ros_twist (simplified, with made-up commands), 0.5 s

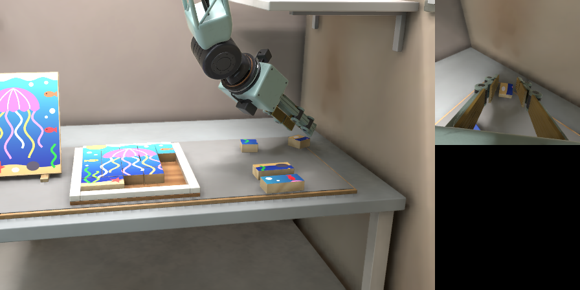R 899 -709 810, 40 -70 -59, -87 -50 0, 51. Base. Camera -298 -250 1164, 93 -20 -31, -20 -98 2

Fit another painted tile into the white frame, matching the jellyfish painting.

twist: {linear: {x: 0.000, y: 0.000, z: -0.010}, angular: {x: 0.01, y: -0.01, z: 0.00}}
gripper: {position: 0.051}
cmd_vel: {linear: {x: 0.000, y: 0.000}, angular: {z: 0.000}}
